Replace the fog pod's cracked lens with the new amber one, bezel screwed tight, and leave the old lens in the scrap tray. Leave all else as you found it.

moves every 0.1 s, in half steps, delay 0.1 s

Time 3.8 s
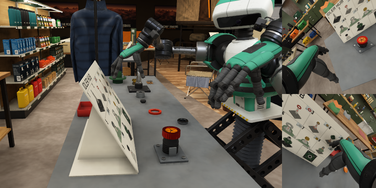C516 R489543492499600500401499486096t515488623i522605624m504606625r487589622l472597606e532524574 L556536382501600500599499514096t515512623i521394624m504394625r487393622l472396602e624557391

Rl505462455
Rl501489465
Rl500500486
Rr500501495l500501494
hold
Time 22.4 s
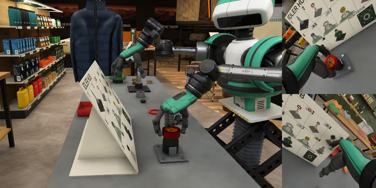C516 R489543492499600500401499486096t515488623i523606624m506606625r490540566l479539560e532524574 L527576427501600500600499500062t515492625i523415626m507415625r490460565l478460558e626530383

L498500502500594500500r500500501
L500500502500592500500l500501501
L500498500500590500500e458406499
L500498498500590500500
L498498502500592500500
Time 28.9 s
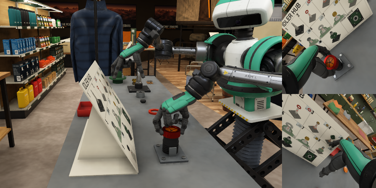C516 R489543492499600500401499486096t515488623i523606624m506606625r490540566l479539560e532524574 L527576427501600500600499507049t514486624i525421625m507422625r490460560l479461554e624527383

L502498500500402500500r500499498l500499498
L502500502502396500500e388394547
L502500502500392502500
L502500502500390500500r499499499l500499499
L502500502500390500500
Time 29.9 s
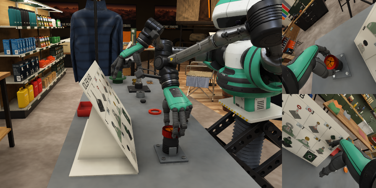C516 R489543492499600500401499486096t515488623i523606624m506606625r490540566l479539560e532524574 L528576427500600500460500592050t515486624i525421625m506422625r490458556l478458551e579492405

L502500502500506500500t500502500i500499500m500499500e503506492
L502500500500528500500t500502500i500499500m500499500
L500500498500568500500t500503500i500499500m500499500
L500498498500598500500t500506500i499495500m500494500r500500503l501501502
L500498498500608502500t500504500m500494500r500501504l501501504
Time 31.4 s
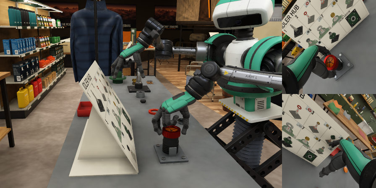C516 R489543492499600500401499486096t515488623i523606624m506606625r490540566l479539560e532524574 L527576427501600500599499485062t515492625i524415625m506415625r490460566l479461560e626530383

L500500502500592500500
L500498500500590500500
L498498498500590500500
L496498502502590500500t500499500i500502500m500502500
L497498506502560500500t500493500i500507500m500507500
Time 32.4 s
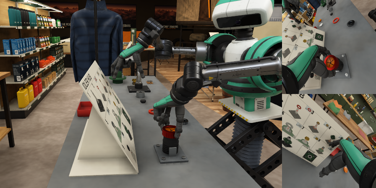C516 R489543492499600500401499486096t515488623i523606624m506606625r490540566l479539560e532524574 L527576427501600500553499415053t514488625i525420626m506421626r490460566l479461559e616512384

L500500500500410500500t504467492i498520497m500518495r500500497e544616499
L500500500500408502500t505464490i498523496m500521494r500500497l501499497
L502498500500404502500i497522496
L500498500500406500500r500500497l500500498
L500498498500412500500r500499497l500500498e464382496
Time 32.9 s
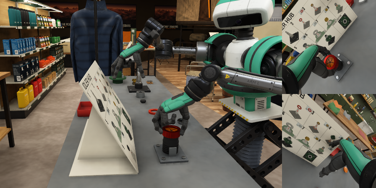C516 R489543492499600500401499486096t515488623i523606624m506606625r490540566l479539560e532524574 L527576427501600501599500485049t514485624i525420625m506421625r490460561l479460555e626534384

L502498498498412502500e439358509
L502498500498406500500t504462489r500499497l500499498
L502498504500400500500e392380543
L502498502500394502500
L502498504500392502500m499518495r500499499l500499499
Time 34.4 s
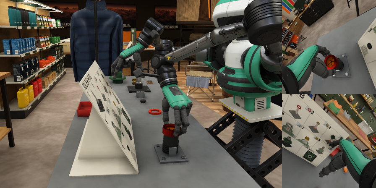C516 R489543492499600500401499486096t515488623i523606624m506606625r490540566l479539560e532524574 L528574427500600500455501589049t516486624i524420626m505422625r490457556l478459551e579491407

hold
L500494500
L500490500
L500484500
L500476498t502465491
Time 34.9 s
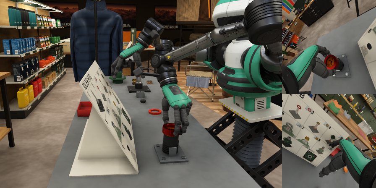C516 R489543492499600500401499486096t515488623i523606624m506606625r490540566l479539560e532524574 L528574427501600500455501589049t516486624i524420626m505422625r490457556l478459551e579491407

L501464488
L505454474
L508454447e544500469
R502500496t500503501i500494501m500497500 L514458419e557506461
R510502483500496500500t500508501i500489501m500492500 L516462403e562492471
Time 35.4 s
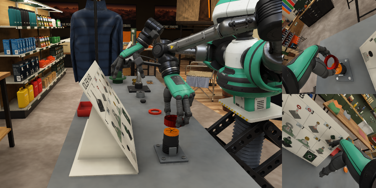C516 R489543492499600500401499486096t515488623i523606624m506606625r490540566l479539560e532524574 L529564421500600500455500589049t515486625i524421626m505422625r490457556l478459551e586489403

R520506464500492500500t500512501i501486501m500488500 L514462401e558476487
R535512444500488500500t500511500i501489500m500488500 L513464409e552480490
R545516427500484500500t500509500i500496500m500490500 L514468419e543482495
R551520413500480500500i500498500m500495500 L510476435e531488498
R556520406500480500500t500504500i500498500m500499500 L508482455
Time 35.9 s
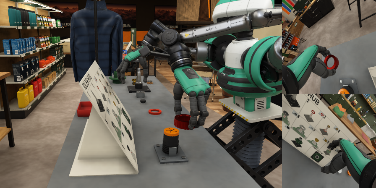C516 R496546480499600500403499477073t515502624i524589626m506591625r490540566l479539560e531525567 L533554396500600501455500589049t515486625i524421626m505422625r490457556l478459551e601485398

R556522404498480500500t500508500i500495500m500498500r500500498l500501498 L503490476
R556520404498478500500t500501500i500499500m500499500r500500499l500501500
R558520404500478500500i500501500r500500501
R558520404498478500500r500500501e518470434
R558520404498478500500t500498500e524442438 Lt501465490i497520496m501517495
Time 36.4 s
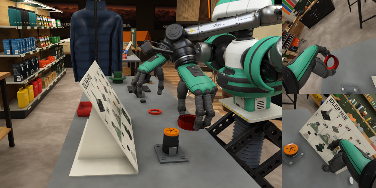C516 R511552454500600501409500458066t515507624i524587626m506588625r490540566l478539559e534525547 L533552390501600500455500589049t515486625i524421626m505422625r490457556l478459551e603485397

R556520406498480500500i500501500e530440435
R551530415498482500500e530474435 L502500500
R541538428498484500500
R526540455498490500500 Lt503463490i498521496m500518495
R513538479
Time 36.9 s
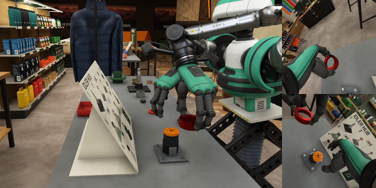C516 R525560430500600501419501442068t515505624i524588626m506588625r490540566l478540560e541516530 L534552390501600500455500589050t514486624i524421625m506422625r490457556l478459551e603486397

R505524495498498502500
hold
Lt504464490i497520496
hold
R498502500t500503500i500498500m500497500
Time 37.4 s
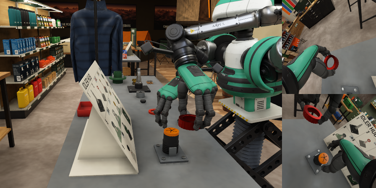C516 R527566427500600500420500440068t515505624i524588626m506588625r490540566l478540560e542519528 L533552390501600500455500589049t514486624i524421625m506422625r490457556l478459551e603485397

R498510502t500505500i500496500m500495500
R498520504i500496500
R498528504t500503500i500499500m500499500
R500530502t500510499i499495499m500495499r500500498l501500498
R500526502t500502500i500499500m500499500r499500500l501500500
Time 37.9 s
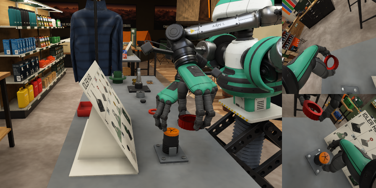C516 R526571427500600500420500440059t515511624i524585626m506584625r490540566l478540560e542521528 L533552390501600500455500589049t514486624i524421625m506422625r490457556l478459551e603485397

R500520500t500498500r500500501
Rr500500501 Lt505464491m500517495
hold
Rt500503500i500497500m500497500
Rt500509500i500492500m500491500
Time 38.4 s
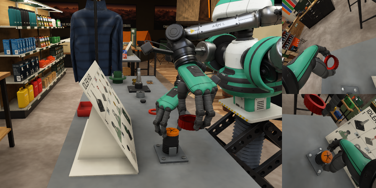C516 R526574427500600500420500440058t515511624i524584626m506583625r490540566l479539560e542522528 L533552390501600500455500589050t515486624i524421625m506422625r490457556l478459551e603485397

Rt500512500i500488500m500488500
Rt500511500i500488500m500488500
Rt500504499i500498499m500498499
Rt501519496i499493498m500493497r500500497l500500498
R502500502t503533490i498487496m500487494
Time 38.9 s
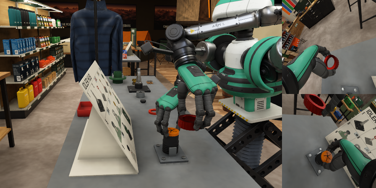C516 R526574427500600500420500440043t515517625i524575626m506574626r490540566l479539560e542522528 L533552390501600500455500589050t515486624i524421625m506422625r490457556l478459551e603485397

Rt503536488i498483496m500483494r500500497l500500497
Rt503537488i498481496m500481494r500500497
Rt503536488r500500497l501501498
Rr500500497l501501498
Rr500500497l501501498
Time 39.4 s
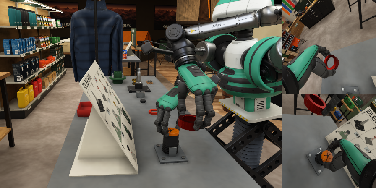C516 R526574428500600500420500440040t515519624i525575625m506574625r490540562l479540556e542522528 L533552390501600500455500589050t515486624i524421625m506422625r490457556l478459551e603485397

Rt504536488l500500498
Rr500501497l500500498
R500496500
R500492500l500501498
R500486500
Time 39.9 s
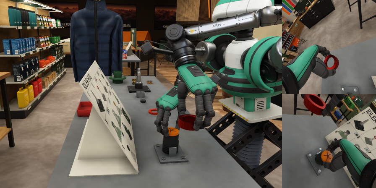C516 R526574428500600500420500440040t515519624i525575625m507574625r490541557l479541553e542522528 L533552390501600500455500589050t515486624i524421625m506422625r490457556l478459551e603485397

R500480504500502498500r499501499
R493472525
R486466551500502500500
R476466582500504500500r500502499
R469470603500506500500
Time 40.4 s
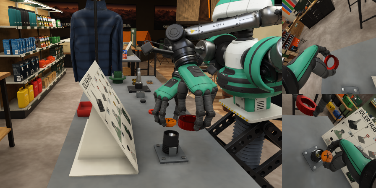C516 R524567435500600500419500441040t515519624i525575625m507574625r490542556l478542551e539519534 L533552390501600500455500589050t515486624i524421625m506422625r490457556l478459551e603485397

R464476615502506500500
R462480618502506498500
R460482618500506498500e486502613
R456484618500506500500
R452488615502508500500
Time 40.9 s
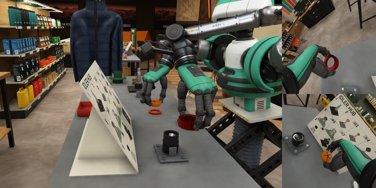C516 R514561466500600499416499446040t515519624i525575625m507574625r490543556l478542551e532516563 L533552390501600500455500589050t515486624i524421625m506422625r490457556l478459551e604485397

R446490614502508498500
R440492612502506498500
R435496607502506500500t505536487
R429498600500506500500
R422502595
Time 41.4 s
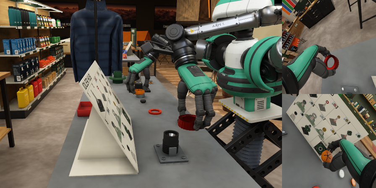C516 R498559496499600499412499452040t516520624i525575625m507574625r490543556l478542551e536517590 L533552390501600500455500589050t515486624i524421625m506422625r490457556l478459551e604485397

R413506588502504500500
R406512579
R399518566
R393522554500502500500
R387528539500504500500
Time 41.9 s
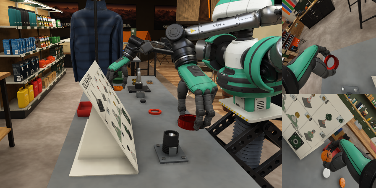C516 R472562518500600500411500454040t517520624i525575625m507574625r490543556l478542551e540521601 L533552390500600500455500589050t515486624i524421625m506422625r490457556l478459551e604485397

R386534527 Lt502464490
R393544517500502502500
R406550509500504502500
R437550502
R468542498
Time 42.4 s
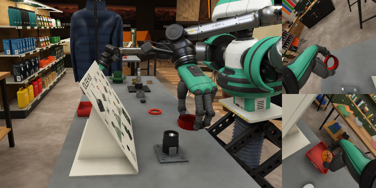C516 R444573524502600500410501456040t517520624i525575625m507574625r490543556l478542551e534527586 L533552390501600500455500589050t514486624i524421625m506422625r490457556l478459551e603485397

R486524498
Rt502536488i497480495
hold
R502498498500500502500
hold
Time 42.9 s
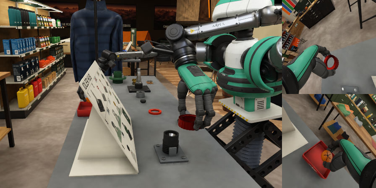C516 R441578524500600500410500457040t516520624i524575625m507574625r490543556l478542551e533529581 L533552390501600500455500589050t514486624i524421625m506422625r490457556l478459551e603485397

R500500500
hold
R500502500
R502514498
R504528497
R504542498
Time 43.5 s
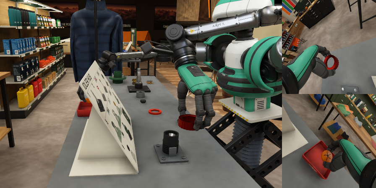C516 R441579523500600500410500457040t516520624i524575625m507574625r490543556l478542551e533530581 L533552390501600500455500589050t514486624i524421625m506422625r490457556l478459551e603485397

R502548500
R500540500
R500526500t502528493i498485497m499485496 Lt504464490
R502514500t500510499i499495500m500495499
Rt500499500i500501500m500501500
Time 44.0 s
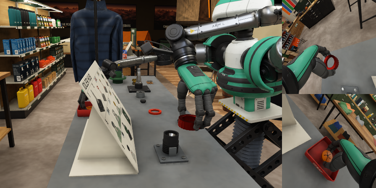C516 R441590523500600500410500457040t516519624i524575625m506574625r490543556l478542551e533534581 L533552390501600500455500589050t514486624i524421625m506422625r490457556l478459551e603485397

Ri500502500
Rt500499500i500502500m500502500
Rt500499500i500502500m500502500
Rt500495500i500504500m500504500r500499501l500499501
R500498500t500497500i500503500r500499502l500499504
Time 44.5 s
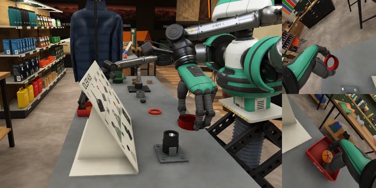C516 R442590523500600500410500457046t516516625i524578626m506577626r490543556l478542551e533535581 L533552390501600500455500589049t515486624i524421625m506422625r490457556l478459551e603485397

Rt499499500i499500500m500503500r500498506l500499503
Ri499498500r500499504l501499506
Rm500503500r500499506l501499504
Rt499500500r500499505l501499504
Rr500499503
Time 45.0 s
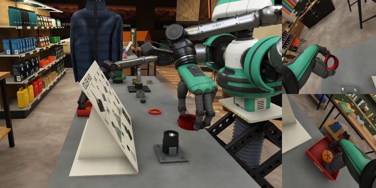C516 R442590523500600500410500457050t515515624i524579626m506580626r490541562l479540557e533535581 L533552390501600500455500589049t515486624i524421625m506422625r490457556l478459551e603485397

Rr500500502
R500496500
R500492500
R500486500
R500478500t501497500i500503500m500503500
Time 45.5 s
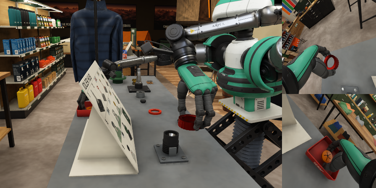C516 R441589523500600500410500457050t514515624i523579626m506582625r490540566l479539559e533534581 L533552390501600500455500589049t515486624i524421625m506422625r490457556l478459551e603485397

R500456502t501491500i500509500m500508500
R503436508t500491500i500509500m500506500
R515434540500504500500
R527446578500508500500t500497500
R534468605500512500500
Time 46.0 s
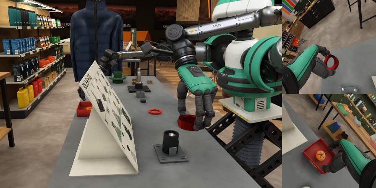C516 R444576529499600500409499459067t515506625i524588626m506588625r490540566l479539559e534529586 L533552390501600500455500589049t515486624i524421625m506422625r490457556l478459551e603485397

R538488617500512498500
R540498620500512498500e555490593
R540500618500512498500
R539504611500512498500
R536516601500510498500
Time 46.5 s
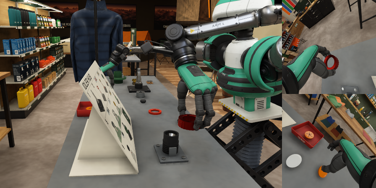C516 R454573560499600500405499469068t515505625i524588626m506588625r490540566l479539559e547526611 L533552390501600500455500589049t515486624i524421625m506422625r490457556l478459551e603485397

R522530567500506498500
R510540531
R503530508500502498500
hold
hold
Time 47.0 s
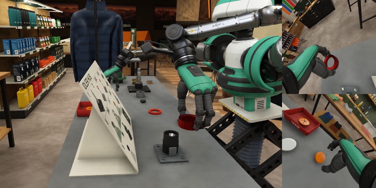C516 R458580572500600500404500473068t515505625i523588626m506588625r490540566l479539559e555528620 L533552390501600500455500589049t515486624i524421625m506422625r490457556l478459551e603485397

R502498500
R502502500t500502500i500499500m500497500
R502514496t500505500i500497500m500495500
R503528490
R503538488i500496500
